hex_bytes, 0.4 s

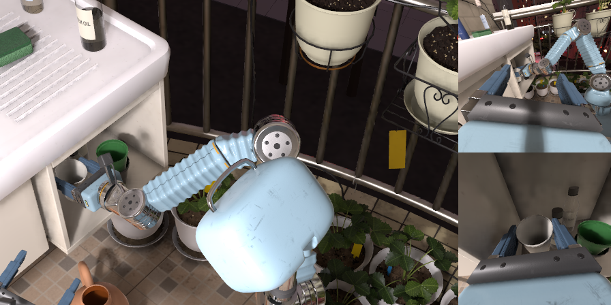R -324 1274 1081, -75 23 62, 64 -1 77, 68. L -289 1094 700, 32 7 94, 89 33 -33, 94. Camera 1432, 2 74 67, 100 -3 0

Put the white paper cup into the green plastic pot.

8558067D380781B80F498800800800800800800000
